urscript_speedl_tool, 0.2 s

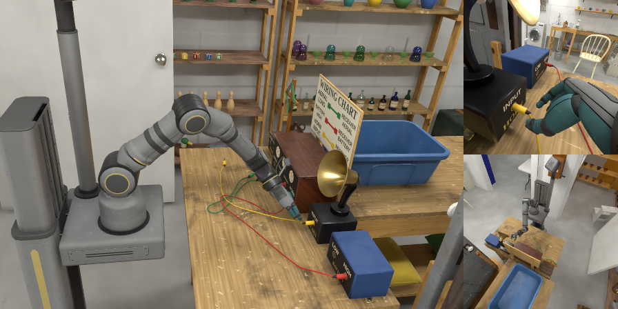R 256 772 1037, 59 80 10, 17 0 -99, 13, tips 13 21 104, 13 58 105, 5 36 62. Base. Camera 847, 3 48 88, 100 -6 0

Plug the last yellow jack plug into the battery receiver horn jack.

speedl(in_tool([0.002, -0.186, -0.049, 0.11, -0.03, -0.18]), a=5)
rq_move(213)
set_thumb([0.000, 0.000, 0.000])
set_index([0.000, 0.000, 0.000])
set_middle([0.000, 0.000, 0.000])
set_base([0.000, 0.000, 0.00])
